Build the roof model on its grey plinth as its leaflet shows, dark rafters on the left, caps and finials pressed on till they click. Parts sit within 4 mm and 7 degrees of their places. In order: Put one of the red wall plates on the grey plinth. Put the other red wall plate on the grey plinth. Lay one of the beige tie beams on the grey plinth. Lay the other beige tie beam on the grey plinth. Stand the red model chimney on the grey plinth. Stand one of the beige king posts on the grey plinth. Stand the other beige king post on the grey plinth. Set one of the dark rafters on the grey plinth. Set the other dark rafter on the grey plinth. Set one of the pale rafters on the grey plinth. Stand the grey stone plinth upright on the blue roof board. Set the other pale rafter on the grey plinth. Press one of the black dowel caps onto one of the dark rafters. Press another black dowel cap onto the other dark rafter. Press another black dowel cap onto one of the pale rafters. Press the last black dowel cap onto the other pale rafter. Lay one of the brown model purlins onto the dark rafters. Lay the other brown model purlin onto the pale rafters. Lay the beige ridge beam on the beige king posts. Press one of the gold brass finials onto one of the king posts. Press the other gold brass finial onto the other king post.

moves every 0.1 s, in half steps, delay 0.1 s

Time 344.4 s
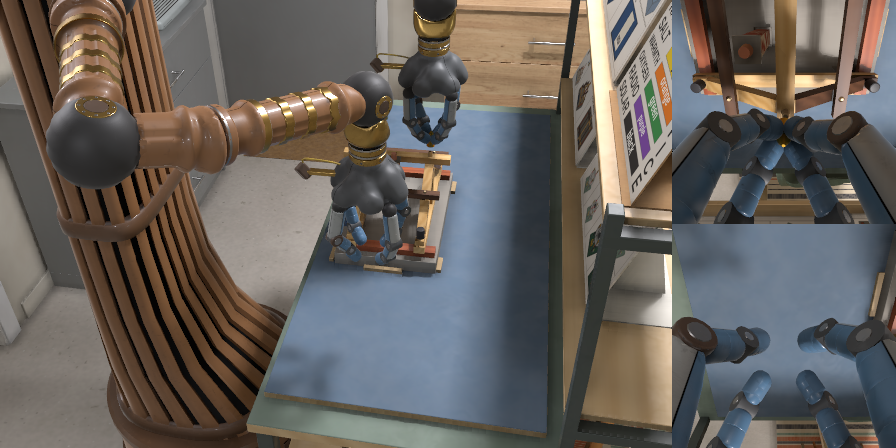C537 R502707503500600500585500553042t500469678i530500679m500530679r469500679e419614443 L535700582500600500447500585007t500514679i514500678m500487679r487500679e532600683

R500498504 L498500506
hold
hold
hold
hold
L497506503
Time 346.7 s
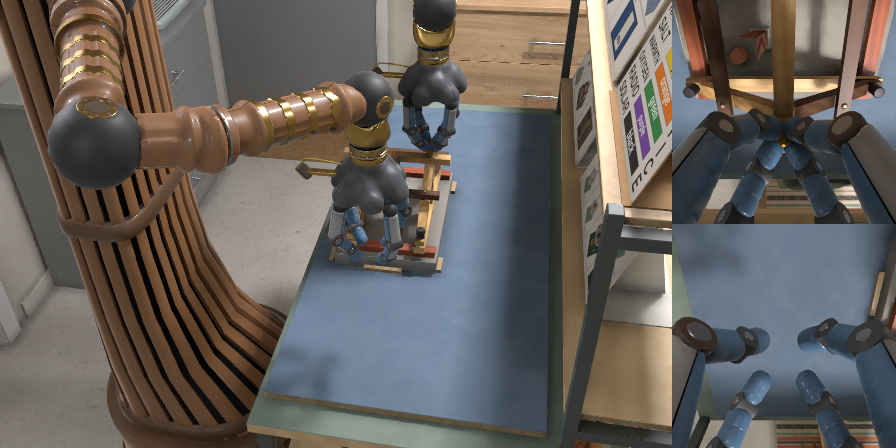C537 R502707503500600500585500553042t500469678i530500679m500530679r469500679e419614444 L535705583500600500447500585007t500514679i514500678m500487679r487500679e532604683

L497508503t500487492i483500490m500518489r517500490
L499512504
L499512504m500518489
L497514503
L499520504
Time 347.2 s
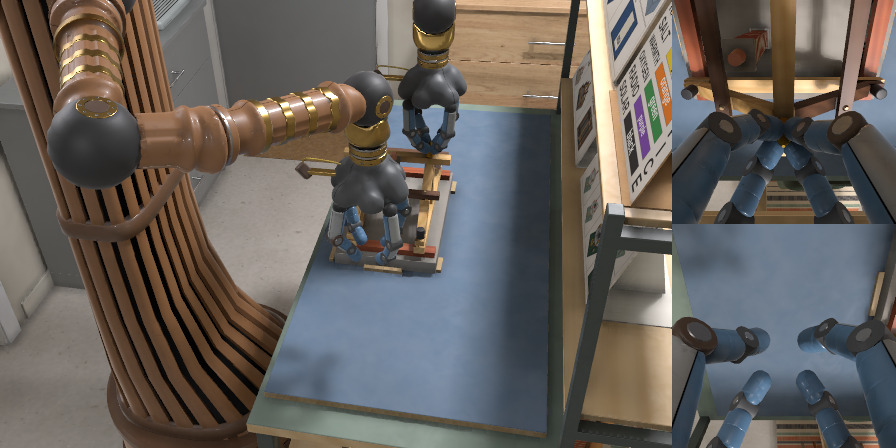C537 R502707503500600500585500553042t500469678i530500679m500530679r469500679e419614444 L535707583500600500447500585006t500513678i514500678m500488679r488500678e532605683

hold
Lt500488494m500519489r517500490
hold
hold
L497508503t500483490i476500485m500526483r524500484e502500494
L497500503500500500500t500486492i480500488m500522486r520500487
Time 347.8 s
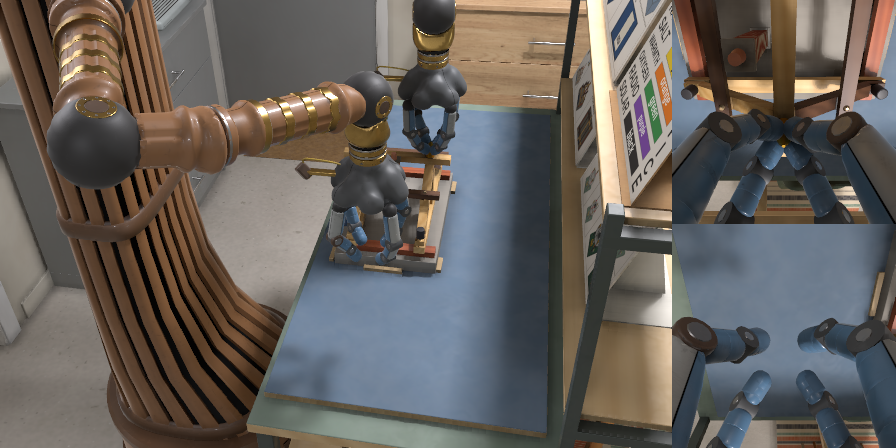C537 R502707503500600500585500553042t500469678i530500679m500530679r469500679e419614444 L535707583500600500447500585006t500513678i514500678m500488679r488500678e532605683

L497498503t500495497i493500496m500508496r507500496
Lt500501500i501500500m500499500r499500500
Lt500502500i501500500m500499500r499500500
Lt500502500i502500500m500498500r498500500
Lt500502500i502500500m500498500r498500500
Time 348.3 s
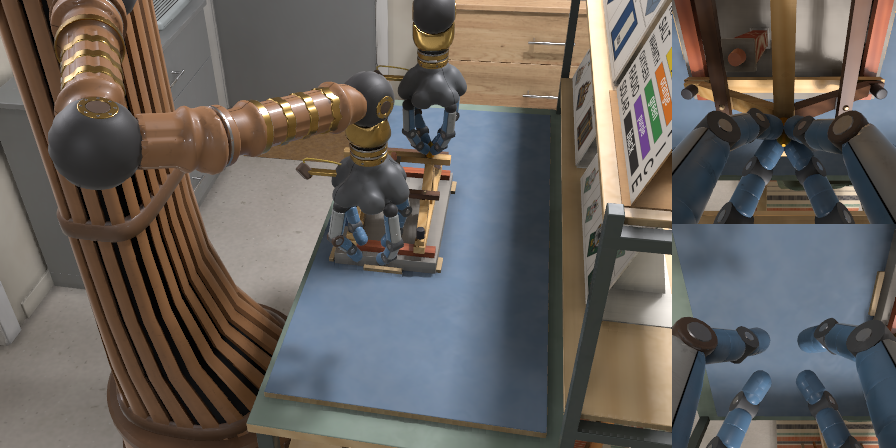C537 R502707503500600500585500553042t500469678i530500679m500530679r469500679e419614443 L535706583500600500447500585010t500515679i516500679m500486679r486500679e532604683

L499500502t500505500i506500500m500493500r493500500
Lt500509500i509500500m500488499r490500500
Lt500507500i506500500m500490499r492500500
Lm500495500
L497494503
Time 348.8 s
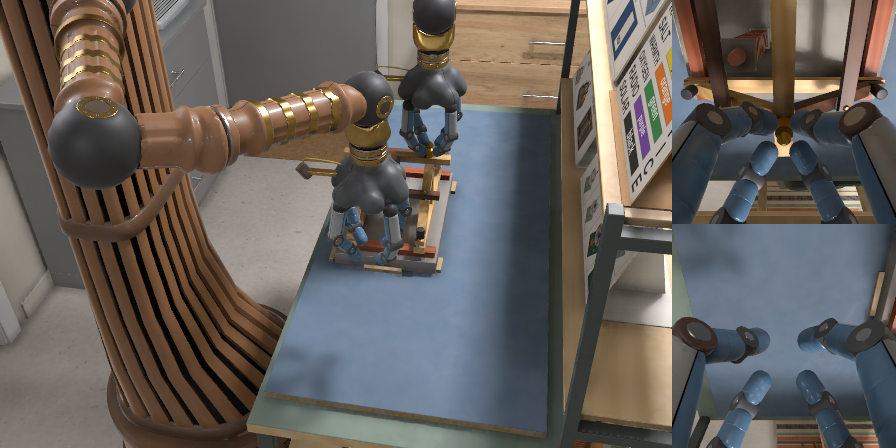C537 R502707503500600500585500553042t500469678i530500679m500530679r469500679e419614444 L535707583500600500447500585028t500524679i523500678m500476678r477500678e532604683

L498474506
L497450514
L493440547500502500500e492460544
L489442581500506500500e484452577
L485458610500510500500e475468600
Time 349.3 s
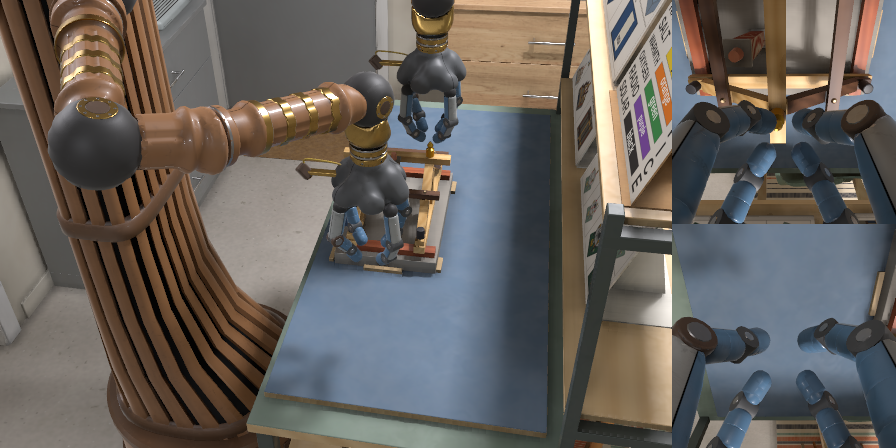C537 R502707503500600500585500553042t500469678i530500679m500530679r469500679e419614444 L534696590501600500448500585029t500524679i523500678m500476679r476500679e530596693

L482478623500512500500e467478611
L482490628499512502500e459482610
L482494628501514503500e452486612
L482496628502516501500e444488609
L480500627502516501500e437486607
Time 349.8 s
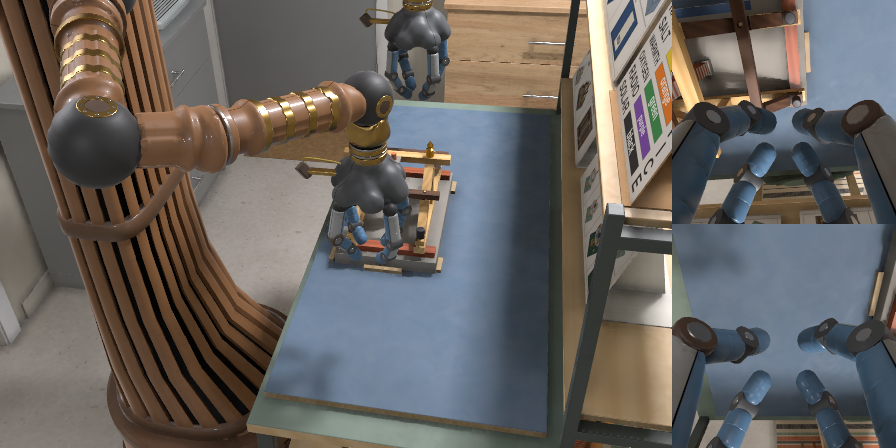C537 R502707503500600500585500553042t500469678i530500679m500530679r469500679e419614443 L530691622501600499459501591029t500524679i523500678m500476679r476500679e517590725

L480502627502514501500e429488604
L482500628502516501500e420486598
L482502628502516501500e414486594
L481510625502516501500e409488588
L483528620502516501500e414500577
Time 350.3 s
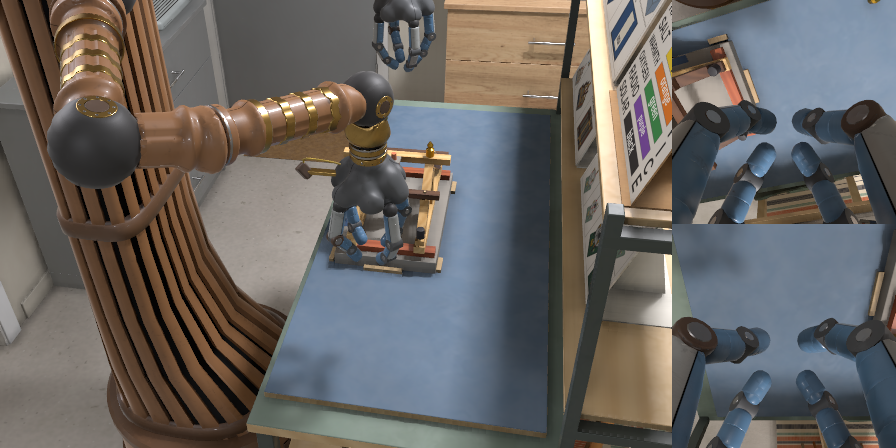C537 R502707503500600500585500553042t500469678i530500679m500530679r469500679e419614443 L525692657501600499473501596029t500524679i523500678m500476679r476500679e493586754

L483546613501514503500e423514563
L486566601502514501500e436528551
L486584589502514501500e452544537
L488600572500514500500e467556526
L489604562501512498500e476560519
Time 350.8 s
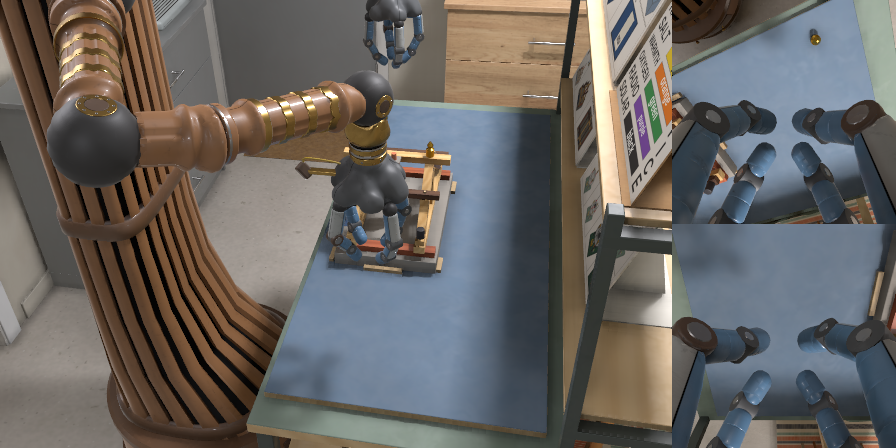C537 R502707503500600500585500553042t500469678i530500679m500530679r469500679e419614444 L521709685499600499487501599029t500524679i523500678m500476679r476500679e475595768

L488602555503510499500e484556513
L490592550503508499500
L493568536501506498500
L493544523501504498500
L496522511
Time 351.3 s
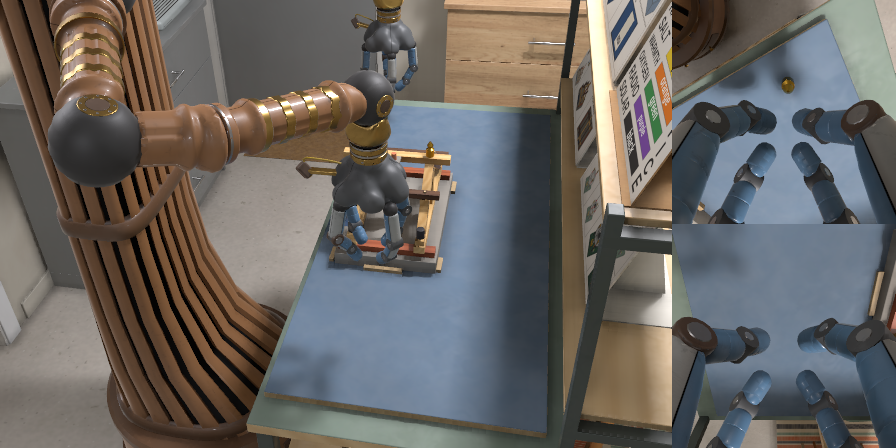C537 R502707504500600500585500553042t500469678i530500679m500530679r469500679e419614444 L519734697499600499495501600029t500524679i523500678m500476679r476500679e470607771

hold
L498498499
hold
hold
hold
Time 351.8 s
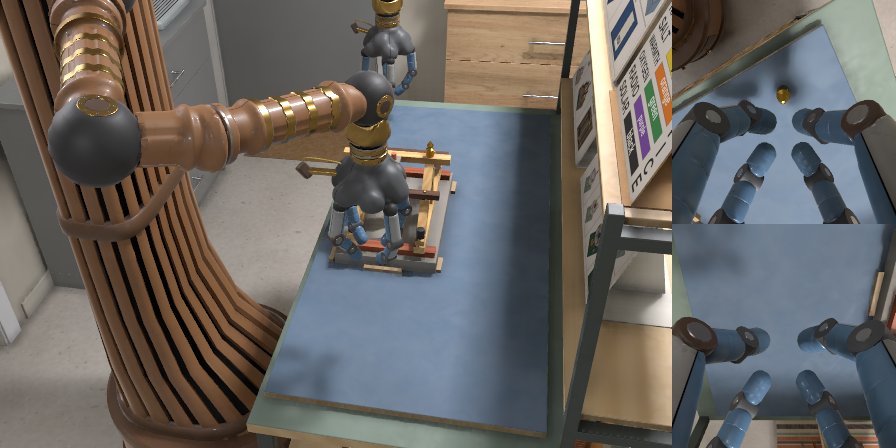C537 R502707504500600500585500553042t500469678i530500679m500530679r469500679e419614444 L519735698500600500496500600029t500524679i523500678m500476679r476500679e470608771

L498498499
L497498497
hold
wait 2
L491518507
L484538513
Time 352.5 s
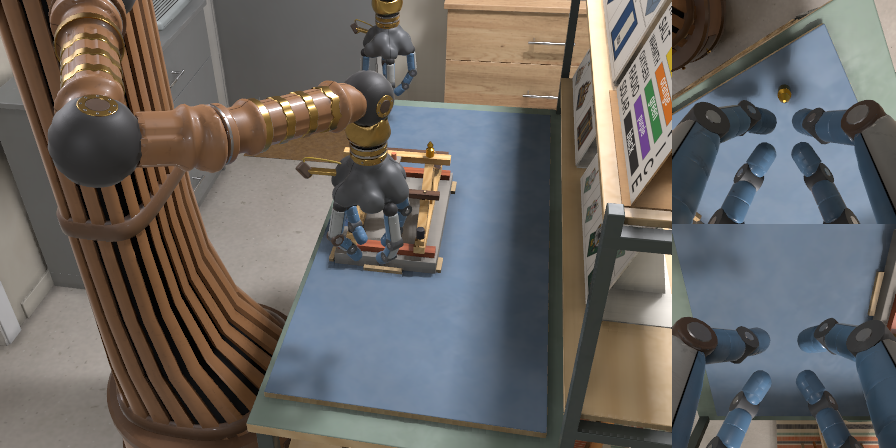C537 R502707503500600500585500553042t500469678i530500679m500530679r469500679e419614444 L519736698500600500496500600029t500524679i523500678m500476679r476500679e470609771

L484554513
L490558509
L494550504
L496532499
L498516499
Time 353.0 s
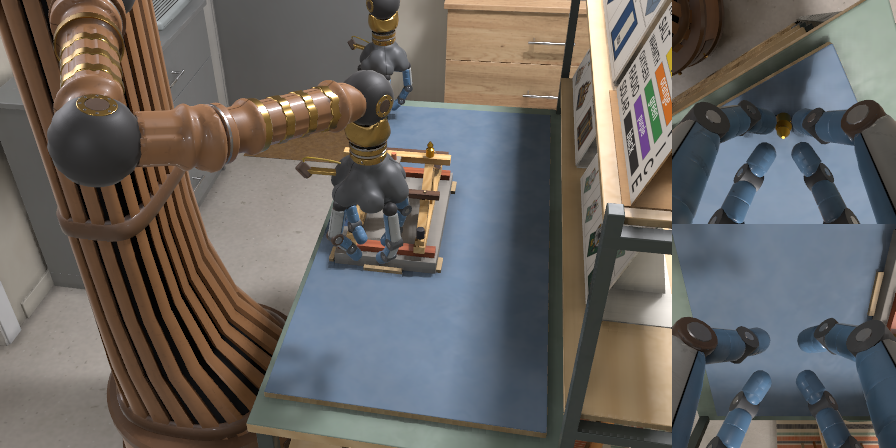C537 R502707504500600500585500553042t500469678i530500679m500530679r469500679e419614444 L517750701500600500496500600029t500524679i523500678m500476679r476500679e469619771

hold
hold
Lt500497500i498500500m500502500r502500500
Lt500495500i496500500m500505500r504500500
Lt500495500r504500500
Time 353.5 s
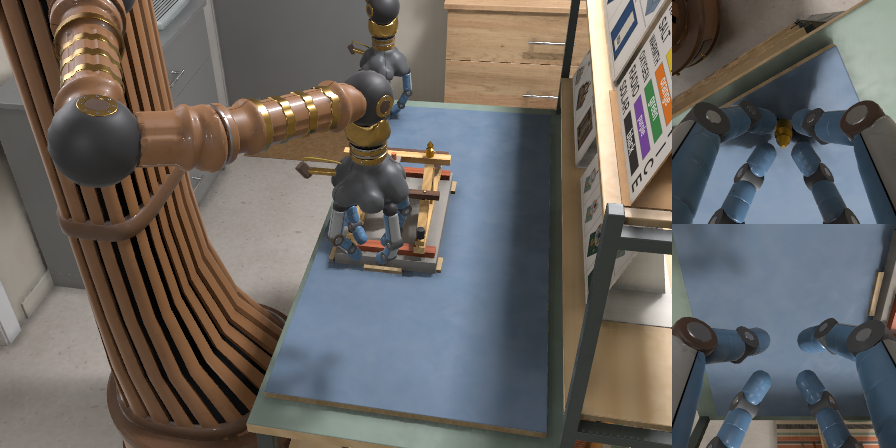C537 R502707504500600500585500553042t500469678i530500679m500530679r469500679e419614444 L517751701500600500496500600025t500522679i522500678m500477679r478500679e469619771

Lt500495500i496500500m500505500r505500500
Lt500495500i496500500m500505500r505500500
Lt500495500i496500500m500505500r505500500
Lt500495500i496500500m500505500r505500500
Lt500495500i495500500m500505500r505500500
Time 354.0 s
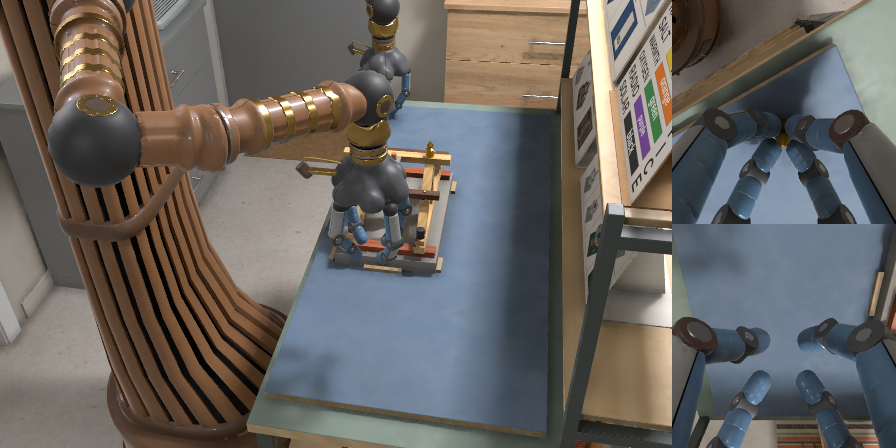C537 R502707503500600500585500553042t500469678i530500679m500530679r469500679e419614444 L517751701500600500496500600011t500514679i516500679m500484679r484500679e469619771

Lt500500499i495500500m500501500r505500500
Lt500498499i499500500m500502499r501500499
Lt500495497i495500497m500507496r506500496
Lt500492496i492500494m500511494r509500494
Li491500494m500511494
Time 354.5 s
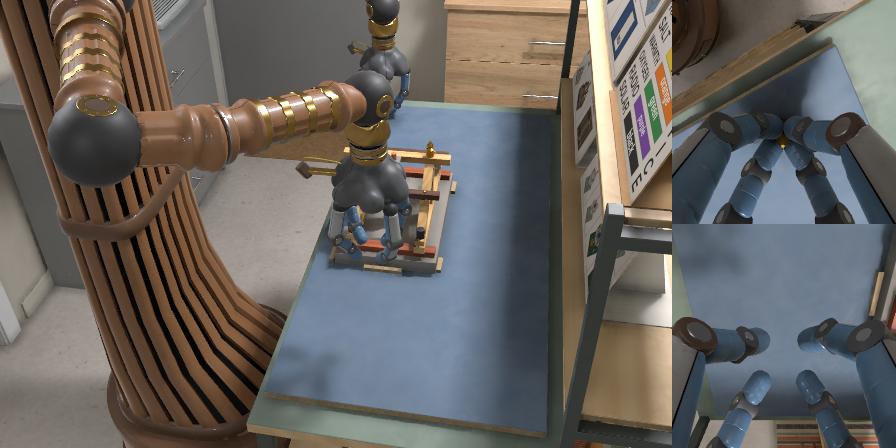C537 R502707503500600500585500553042t500469678i530500679m500530679r469500679e419614444 L517751701500600500496500600008t500513679i514500679m500485679r487500679e469619771

hold
Li492500496
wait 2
L498474499e506476500
L496450492500502500500
L494430466500508500500
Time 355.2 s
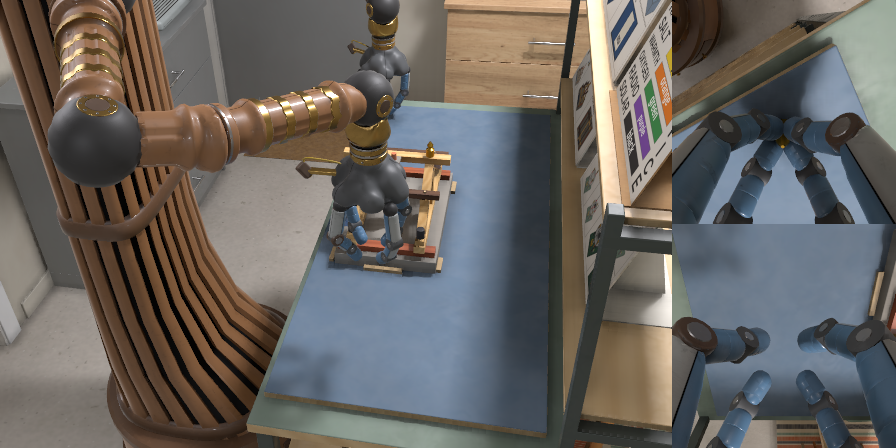C537 R502707504500600500585500553042t500469678i530500679m500530679r469500679e419614444 L517747700500600500496500600008t500513679i514500678m500486679r487500678e469615771

L488426436500514500500
L486432412500520500500
L484444394500526500500
L483452387500530500500e587490445
L481456386499532502500e594490433
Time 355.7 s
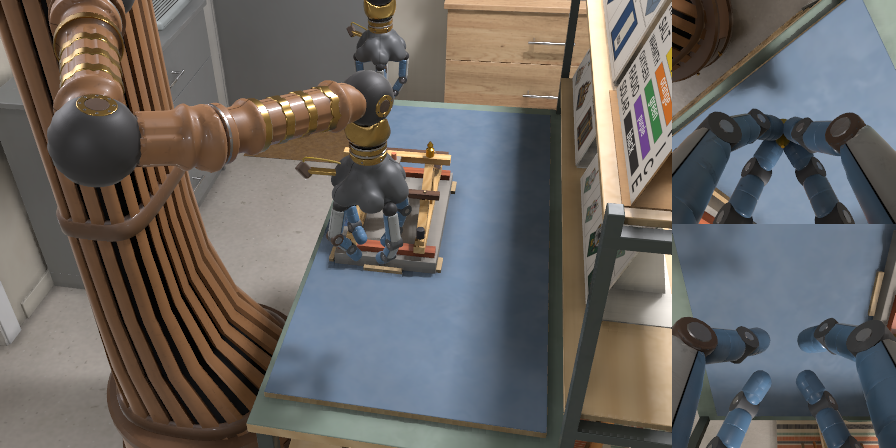C537 R502707503500600500585500553042t500469678i530500679m500530679r469500679e419614444 L514730679501600500514500599007t500513679i514500678m500486679r487500678e484608763

L481456386499534502500
L481456386500534500500
L481458386500536500500
L481456386499538502500
L483456387499536502500e581488398
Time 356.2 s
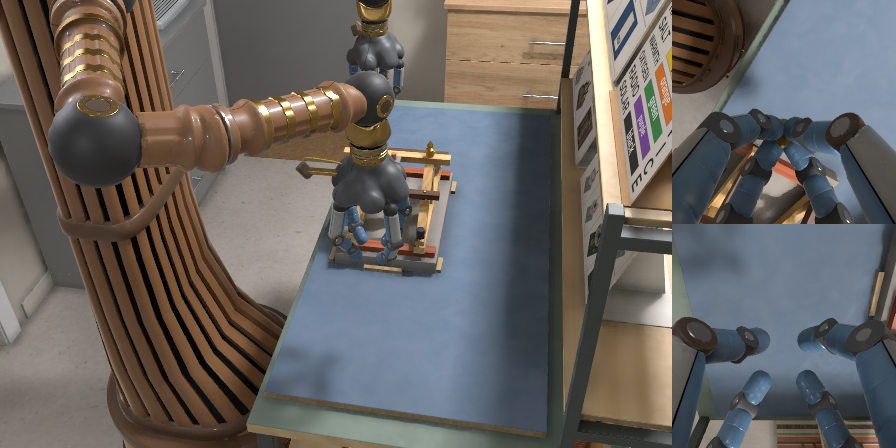C537 R502707503500600500585500553042t500469678i530500679m500530679r469500679e419614444 L509718648500600500545499589007t500513679i514500678m500486679r487500678e508606740

Re504502501 L483456387498536499500e575484391
Re504504501 L483456387498536499500e565486390
L480456388500534500500e559488390
L479456390500532500500e550490384
L482456389498530499500e541486385
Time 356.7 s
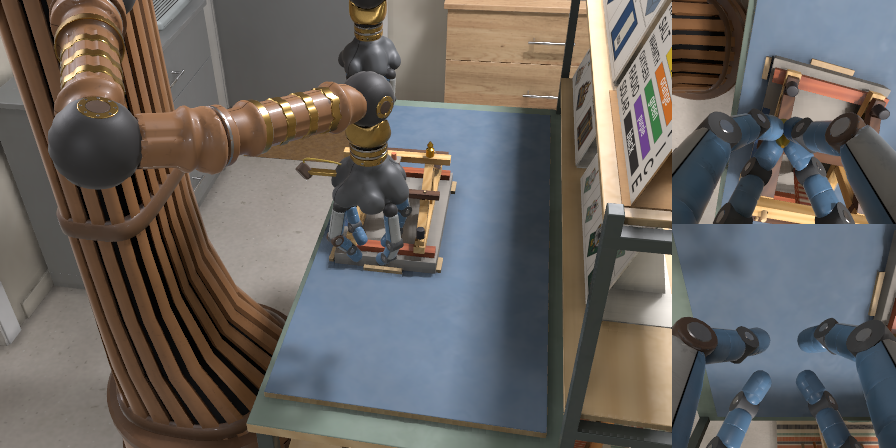C537 R502707503500600500585500553042t500469678i530500679m500530679r469500679e419614444 L505706616500600501572499569007t500513679i514500678m500486679r487500678e526602709

L484462396497526501500e531490394
L484470406497520501500e522496406
L489486434498512499500
L493502463500508500500
L495506485
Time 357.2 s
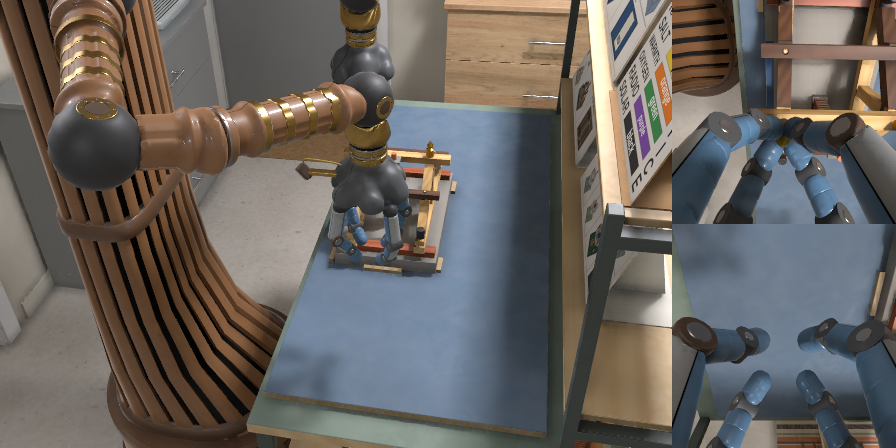C537 R502707503500600500585500553042t500469678i530500679m500530679r469500679e419614444 L502699593500600501584500555007t500513679i514500678m500486679r487500678e531600688

hold
L499500504
L499500504498500499500
hold
hold
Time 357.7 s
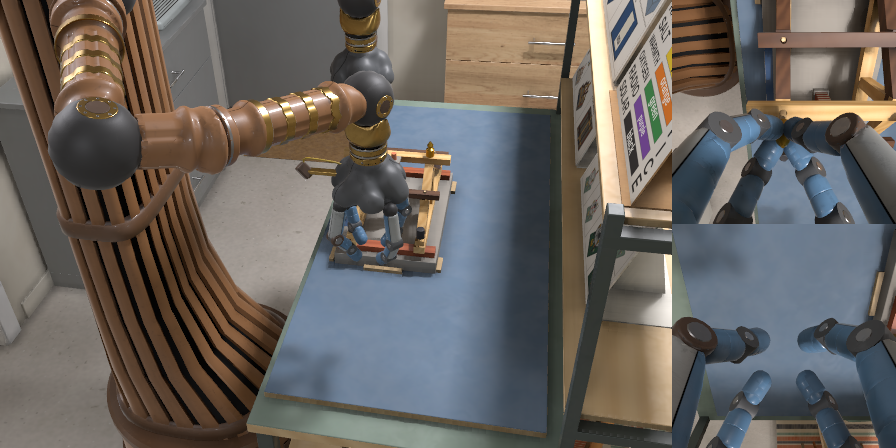C537 R502707503500600500585500553042t500469678i530500679m500530679r469500679e419614444 L501700591500600500585500553007t500513679i514500678m500486679r487500678e532602686

L497506503
L497514503t500494497i491499495
L499514504
L499508504
L499506504
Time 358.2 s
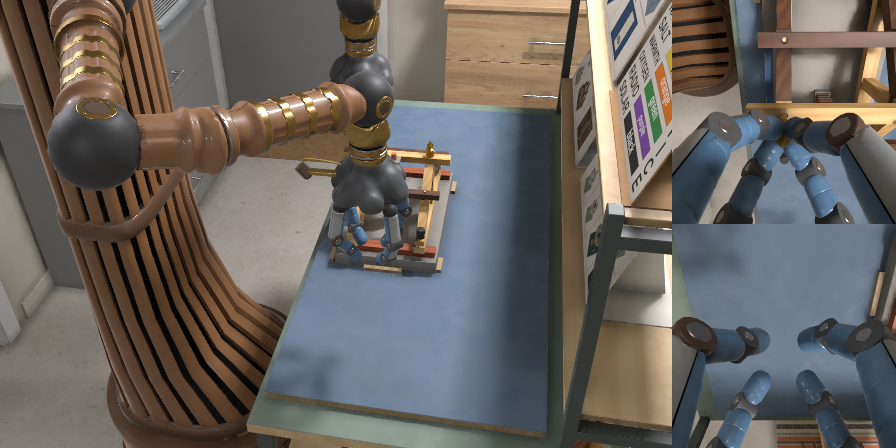C537 R502707503500600500585500553042t500469678i530500679m500530679r469500679e419614444 L501703591500600500585500553007t500513679i514500678m500486679r487500678e532604686

L497504503
L497504501
L499504502
L499504504
L497504503
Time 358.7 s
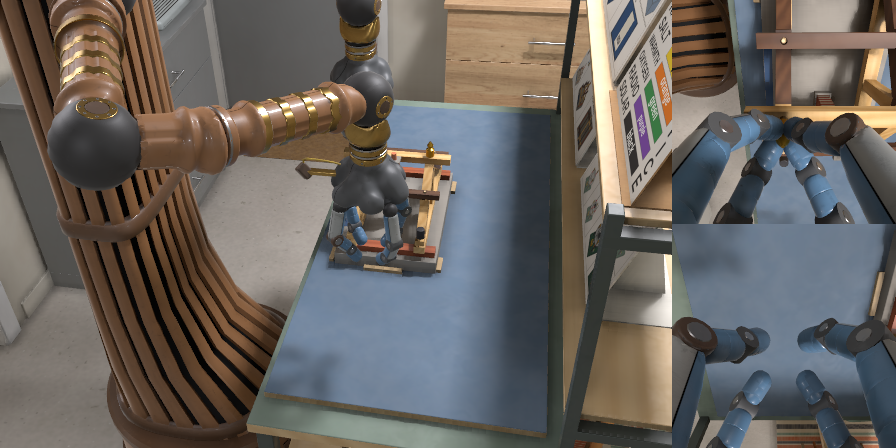C537 R502707503500600500585500553042t500469678i530500679m500530679r469500679e419614444 L501704591500600500585500553007t500512679i514500678m500486679r487500678e532605685

hold
hold
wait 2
L499500504
hold
hold
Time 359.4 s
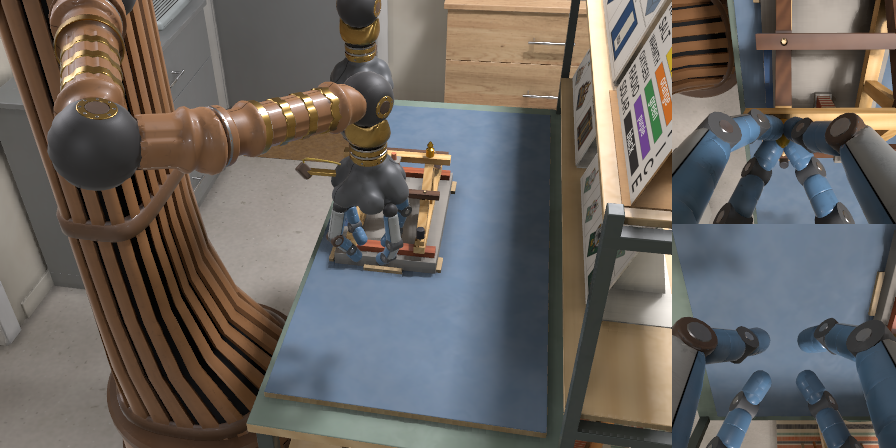C537 R502707503500600500585500553042t500469678i530500679m500530679r469500679e419614444 L501705591500600500585500553007t500512679i514500678m500486679r487500678e532605685

hold
L499504504t500491496i486500492m500516491r513501493
L499508504t500489494i483500490m500519489r516501491
L499512504i483500489m500520488r517500490
L497512503t500489493
L497516503
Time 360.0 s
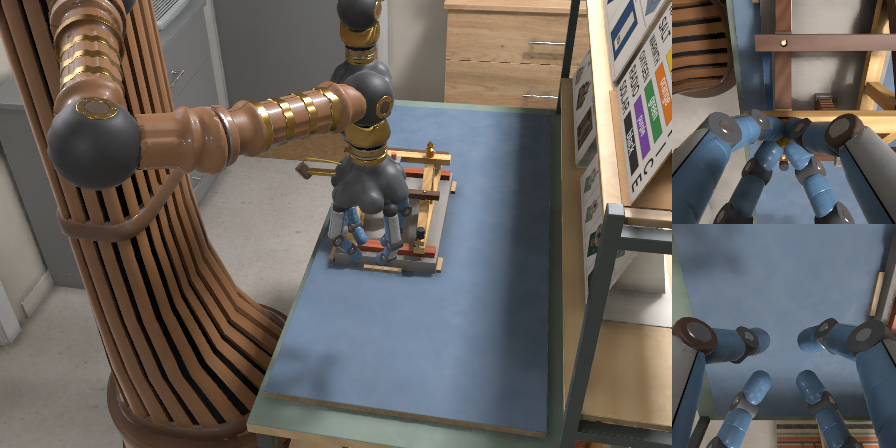C537 R502707503500600500585500553042t500469678i530500679m500530679r469500679e419614444 L501706591500600500585500553006t500512679i513500678m500486679r488500678e532606686

L499520504
L499520504t500488493i484500491m500518490
Le501504496
Lt500492496i490500495m500512494r511499494
Lt500495498i494500497m500507496r506499497
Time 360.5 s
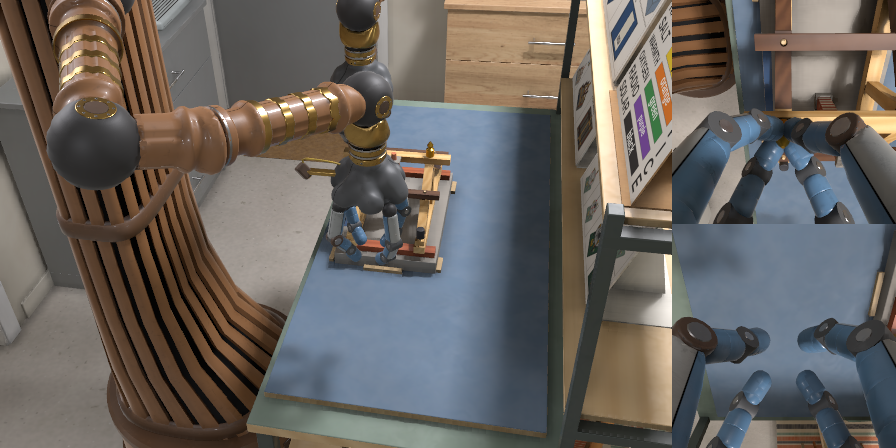C537 R502707503500600500585500553042t500469678i530500679m500530679r469500679e419615444 L501707591500600500585500553006t500512678i514500678m500487678r488501678e532605685

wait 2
Rt500494501i506500500m500506500r494500500 L499510504500500500500
Rt500488501i512500500m500512500r489500500 L497502503t500496498i495500498m500506497r505500497
Rt500487500i514500500m500514500r487500500 L497500503t500499499i498500499m500502499r502500499
Ri510500500m500510500 Lt500501500i500500499m500500499r499500500
Lt500501500i501500500m500499500
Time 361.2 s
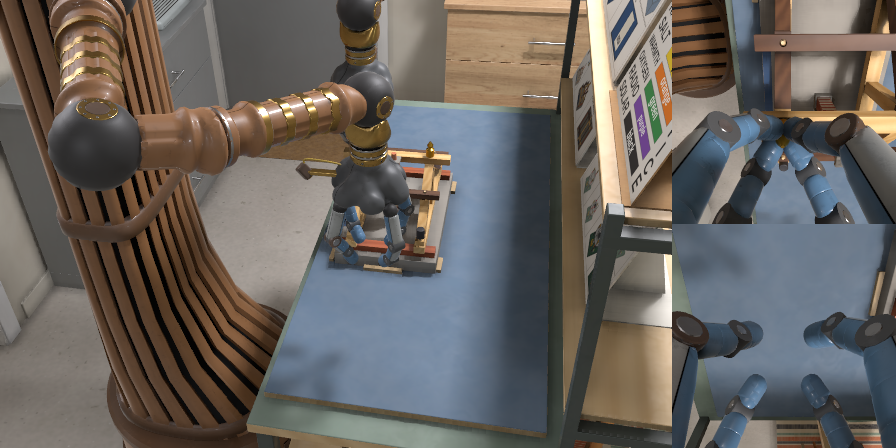C537 R502707503500600500585500553065t500457679i542500679m500542679r458500679e419614444 L501707591500600500585500553008t500513679i514500678m500485679r487500678e532605685

Lt500502500i502500500m500498500r498500500
Lt500503500i502500500m500498500r498500500
Lt500507500i506500500m500494500r494500500
Lt500511500i509500500m500490500r490500500
Lt500508500i507500501m500492500
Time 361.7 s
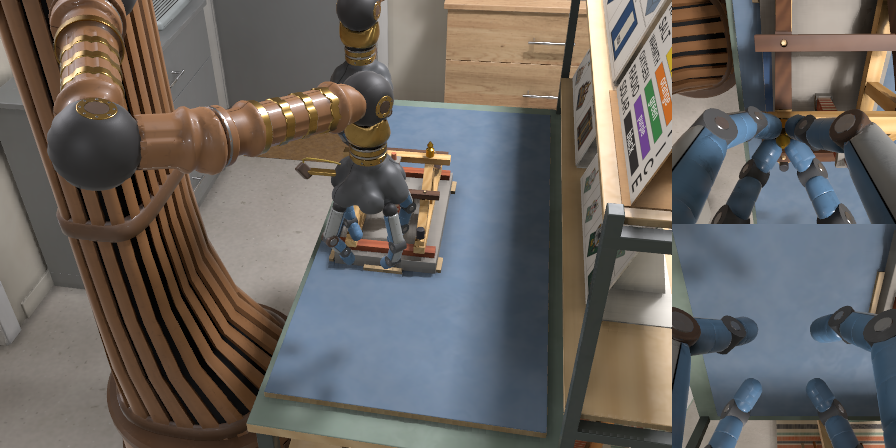C537 R502707503500600500585500553070t500455679i545500679m500545679r455500679e419614443 L501707591500600500585500553018t500518679i518500678m500481678r483500678e532605685

Lt500504500i503500501m500497501r495500501
L499494504i501500501
L500474504
L508454512t500503500i503500500m500497500r497500500
L534452540500494500500t500508500i509500500m500491500r491500500
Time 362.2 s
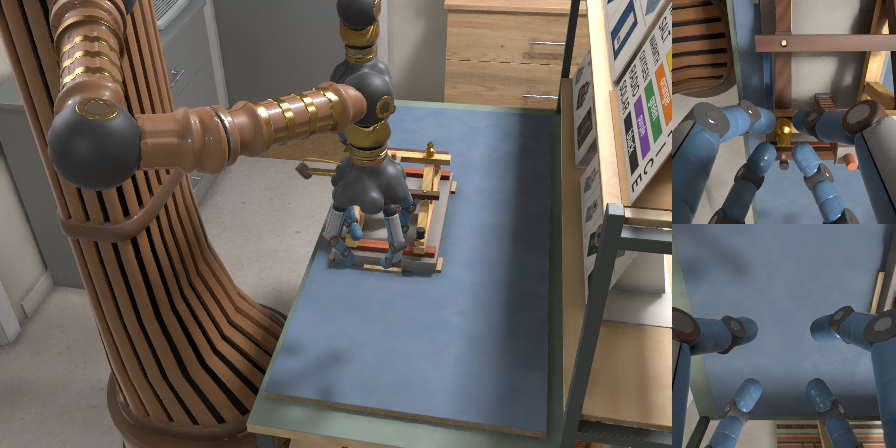C537 R502707503500600500585500553070t500455679i545500679m500545679r455500679e419614443 L501703591500600500585500553029t500524679i524500679m500476679r476500679e532602687

L561460570500488500500t500514500i514500500m500486500r486500500e481466591
L578480589500486500500t500517500i518500500m500483500r483500500e473472605
L586496596500484500500t500513500i514500500m500486500r486500500e468486603
L586504596500480500500e464498596
L586504594500478500500e463500588
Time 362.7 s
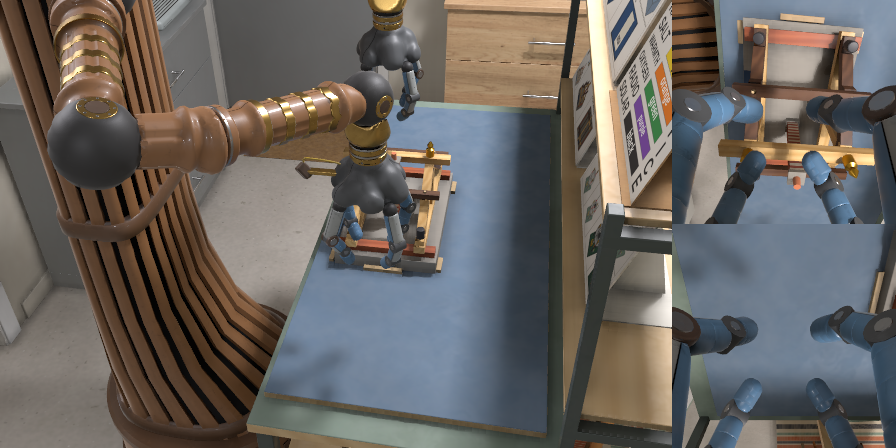C537 R502707503500600500585500553070t500455679i545500679m500545679r455500679e419614444 L520697611500600499577500563066t500544679i542500679m500458679r458500679e524596714

L585506594500476500500e462498578
L585506594501476498500e464496568
L585508594503476499500e466500558
L586510594503478499500e468504550
L586514594501478498500e471510544
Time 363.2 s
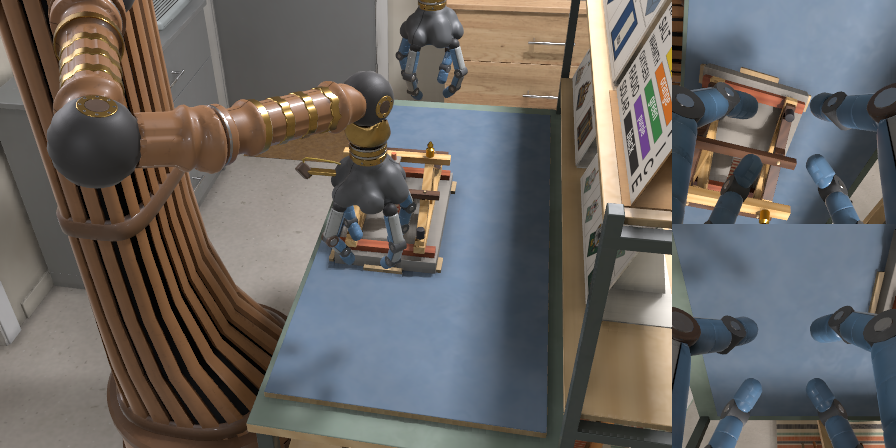C537 R502707503500600500585500553070t500455679i545500679m500545679r455500679e419615443 L544699637499600500562501579070t500545679i545500679m500455679r455500679e513597733

L583516593501480498500e476510536
L577526586501482498500e485520522
L569528577501486498500e489524517
L550524559501490498500e495522509
L533516538501494498500
